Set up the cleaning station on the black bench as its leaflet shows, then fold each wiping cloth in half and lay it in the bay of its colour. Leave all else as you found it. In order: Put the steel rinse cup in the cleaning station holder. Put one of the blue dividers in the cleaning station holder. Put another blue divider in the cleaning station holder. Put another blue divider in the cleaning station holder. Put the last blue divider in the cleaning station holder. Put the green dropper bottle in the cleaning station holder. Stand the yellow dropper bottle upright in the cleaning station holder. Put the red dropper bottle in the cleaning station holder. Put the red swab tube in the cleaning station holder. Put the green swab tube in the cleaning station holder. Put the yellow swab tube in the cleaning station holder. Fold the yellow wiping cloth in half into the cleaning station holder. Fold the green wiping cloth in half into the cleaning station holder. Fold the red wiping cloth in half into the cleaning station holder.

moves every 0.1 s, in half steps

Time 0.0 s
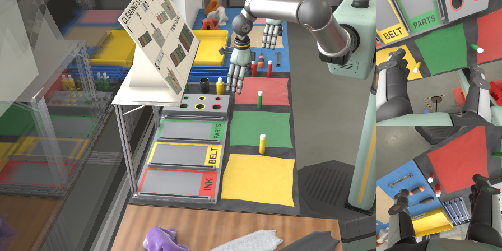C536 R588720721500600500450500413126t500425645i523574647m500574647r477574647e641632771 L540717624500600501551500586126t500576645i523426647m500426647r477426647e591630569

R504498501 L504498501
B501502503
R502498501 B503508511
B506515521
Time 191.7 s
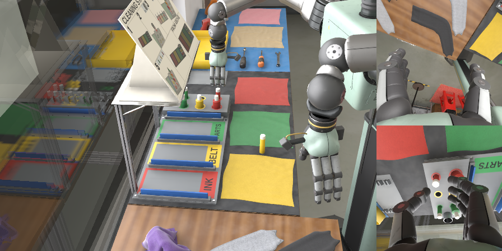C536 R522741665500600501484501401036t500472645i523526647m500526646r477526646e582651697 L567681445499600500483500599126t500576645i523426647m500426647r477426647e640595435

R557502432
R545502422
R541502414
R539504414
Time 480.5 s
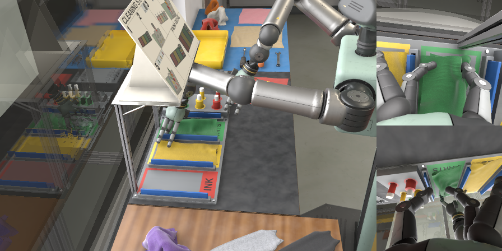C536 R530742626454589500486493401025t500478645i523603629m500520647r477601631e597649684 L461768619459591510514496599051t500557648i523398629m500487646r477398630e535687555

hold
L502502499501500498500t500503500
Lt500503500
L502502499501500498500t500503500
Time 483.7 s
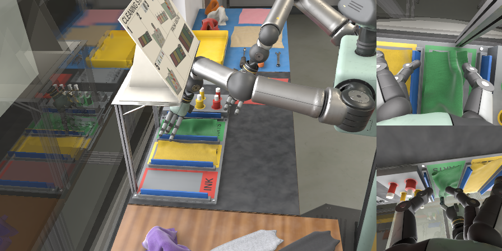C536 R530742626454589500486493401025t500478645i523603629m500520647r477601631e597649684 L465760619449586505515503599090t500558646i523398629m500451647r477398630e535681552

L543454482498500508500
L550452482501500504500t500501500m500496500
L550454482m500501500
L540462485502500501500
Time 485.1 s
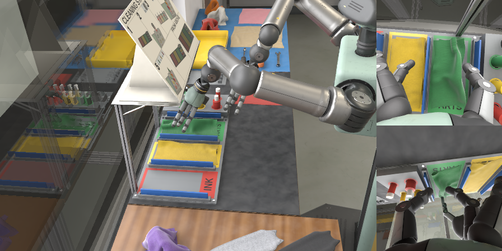C536 R530742626454589500486493401025t500478645i523603629m500520647r477601631e597649684 L478747613446584505514504599100t500560645i523398629m500441646r477398630e536670541

R505494483501500498500t500495500m500505500 L512488495t500495500m500507501
R511490464501500496500t500491500m500508500 L521480492501500498500t500492500m500510500e507478492
R516488442502500494500t500489500m500510500 L534470485504500495500t500489500m500511500e512460487
R519486431502500492500t500488500m500511500 L541462481504498495500m500510500e517454480
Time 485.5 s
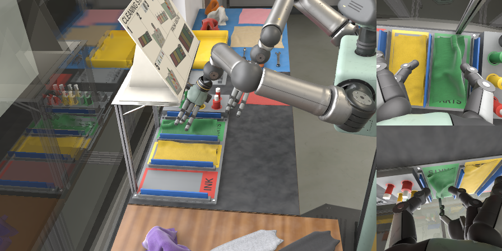C536 R532740619456590500486494401040t500471645i523603629m500528647r477601631e594647678 L482743612447585506514502599084t500553645i523398629m500451647r477399631e538664539

R519484424502500492500t500488500m500512500 L544460480502498494500t500493500m500505500e519454481
R517484430502500492500t500489500m500511500 L541462483502500494500t500494500m500504500e515464479
R515488446502500494500 L533470487501500496500t500504500m500503500e512474483
R512492462501500496500 L524480491501500496500t500501500i500503502m500509499r500500499e509480490
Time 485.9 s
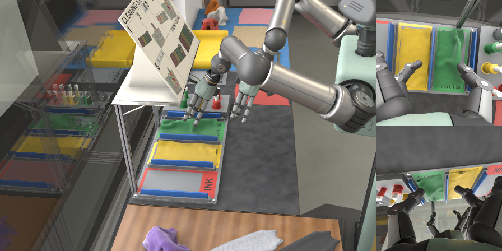C536 R535737604461592502486496401064t500459645i523603629m500541647r477601631e590644665 L491735608450586507514500599072t500548645i523398629m500457647r477399631e541656534

R505494483 L511488497i500499500m500501500r500498498
Lt500495499i500499499
L503498503t500499500m500498501
Lt500496500m500498500r500496496
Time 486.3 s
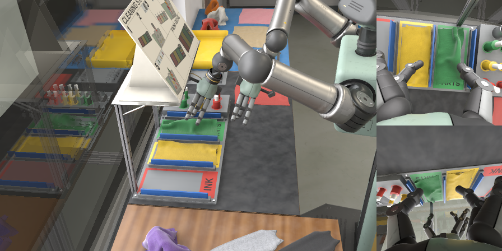C536 R535737602462592503486497401067t500457645i523603629m500542647r477601631e590644662 L492734607451587507514500599070t500547645i523398629m500459647r477400632e542654533

hold
L502498499t500497500
B499498500
B498492500
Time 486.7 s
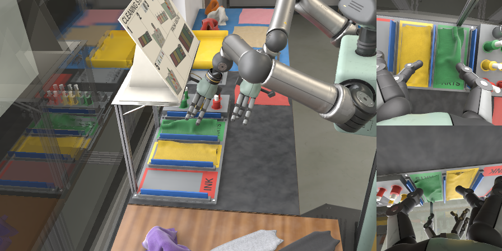C536 R535737602462592502486497401067t500457645i523603629m500542647r477601631e590644662 L492734607451587507514500599069t500545645i523398629m500458647r477400632e542654533

B496484500
B493475501
R506498506 B490466501
B489459501
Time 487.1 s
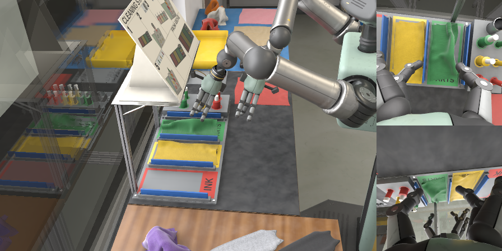C536 R541737610462593503486497401067t500457645i523603629m500542647r477601631e596644671 L498734615451587507514499599068t500544645i523398629m500458647r477400632e548654542

B487453501
B485448502
B484443502
B483439501
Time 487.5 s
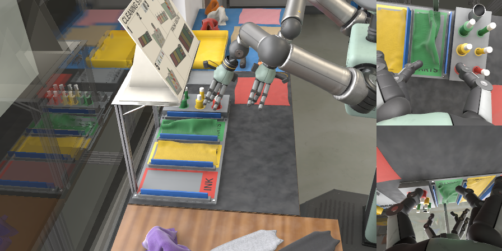C536 R555737629462592502486497401067t500457645i523603629m500542647r477601631e609644690 L511734634451587507513500599068t500544645i523398629m500458647r477400632e562654561

B482436501
B482433502
B482433502
B482434502
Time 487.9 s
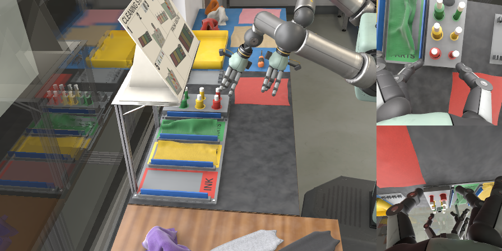C536 R571737654462592502487497401067t500457645i523603629m500542647r477601631e625644715 L528734659451587507513500599068t500544645i523398629m500458647r477400632e579654585

B483437502
B483440501
B484444501
B486449501
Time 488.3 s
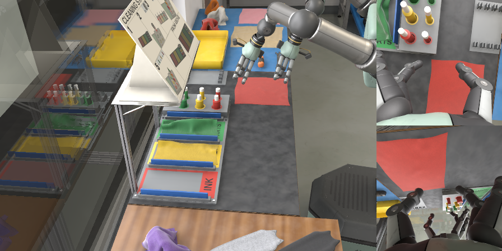C536 R587737677462592502487497401067t500457645i523603629m500542647r477601631e640644738 L544734681451587506512500599068t500544645i523398629m500458647r477400632e594654608

B488454502
B489461501
B491468501
B493476501
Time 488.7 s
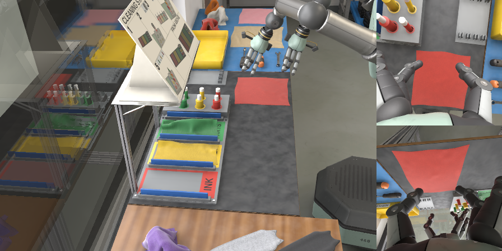C536 R597737692462592501488496401067t500457645i523603629m500542647r477601631e650644753 L554734697451587506512500599068t500544645i523398629m500458647r477400632e605654623

B495484500
B498492500
hold
hold
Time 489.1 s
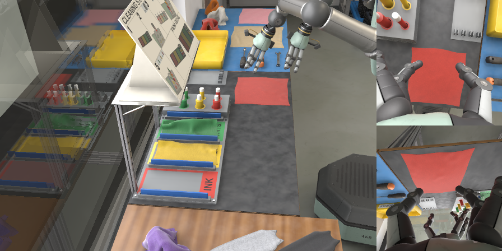C536 R600737696462592501488497401067t500457645i523603629m500542647r477601631e653644757 L556734700451587506512500599068t500544645i523398629m500458647r477400632e607654627

hold
hold
hold
hold
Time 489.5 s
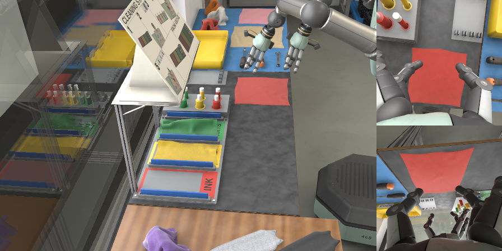C536 R599737695462592502488497401067t500457645i523603629m500542647r477601631e653644757 L556734700451587506512500599068t500544645i523398629m500458647r477400632e607654627

hold
hold
R500516500501500498500 L498516501499500496500
R496536501502500494500 L493536504499500489500
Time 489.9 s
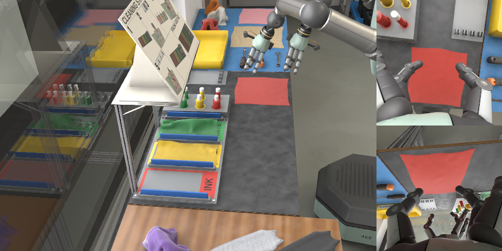C536 R599739695463593502488497401067t500457645i523603629m500542647r477601631e652644757 L555737700453588506512500599068t500544645i523398629m500458647r477400632e607655627

R491556501500500492500 L486558504499502483500
R487570500501502490500 L482572505498502480500
R487576500502502488500 L481578507498502480500
R490574499502500488500e471544479 L483576507498502480500
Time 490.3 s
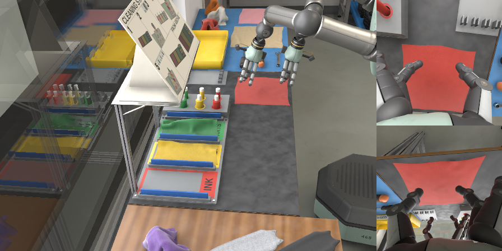C536 R596755695472596503487500401067t500457645i523603629m500542647r477601631e645654754 L551753701467594505513500599068t500544645i523398629m500458647r477400632e603664632

R492574500500500492500 L486574504500502481500
R492570500502500494500 L488570505500502485500
R496558501501502496500 L491558501499500491500
R498538501 L495540503
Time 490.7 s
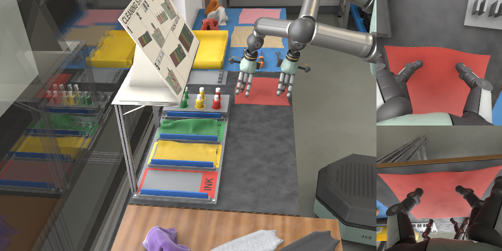C536 R594770695476597505486501401067t500457645i523603629m500542647r477601631e640663750 L548768702476597504514499599068t500544645i523398629m500458647r477400632e600674637

R499518502500500500500 L499518502500500500500
hold
hold
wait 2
R502500501 L502500499
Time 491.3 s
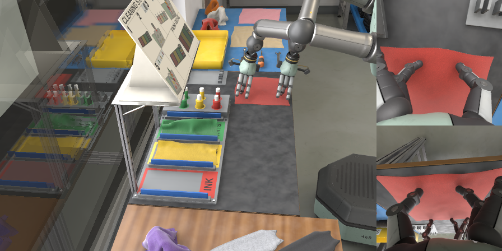C536 R594771695476597505486501401067t500457645i523603629m500542647r477601631e639665750 L548769702476597504514499599068t500544645i523398629m500458647r477400632e600676638

R502502501 L502502499
R502504501 L502504501
R504504501 L502504501
R504504501 L504504501
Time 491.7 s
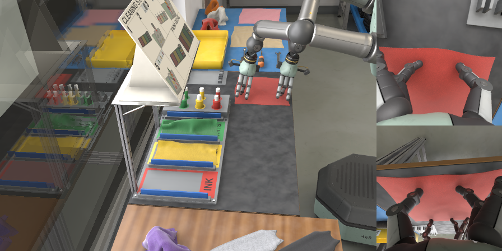C536 R594772695476597505486501401068t500457645i523603629m500542647r477601631e639665750 L548770702476597504514499599069t500544645i523398629m500458646r477400632e600676638

R502504501 L504504501
R502504501
hold
L502504499
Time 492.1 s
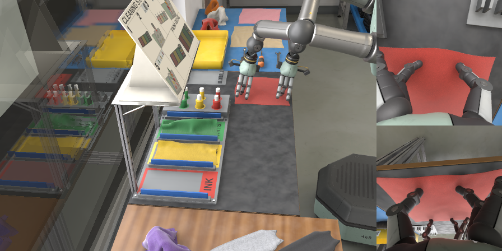C536 R594772695476597504486501401067t500457645i523603629m500542646r477601631e639666750 L548770702476597504514499599069t500544645i523398629m500457646r477400632e600677638

R502504501 Lm500501501
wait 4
L504504501500500500500
hold
Rm500501501
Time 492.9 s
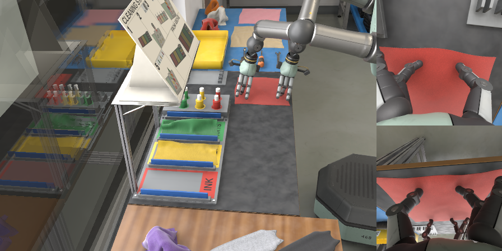C536 R594772695476597504486500401067t500456645i523603629m500541646r477601631e639666750 L548770702475597503514500599068t500544645i523398629m500458647r477400632e600677639

hold
R504502501m500502501
hold
Lt500499500
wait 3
R502504501500498500500
hold
hold
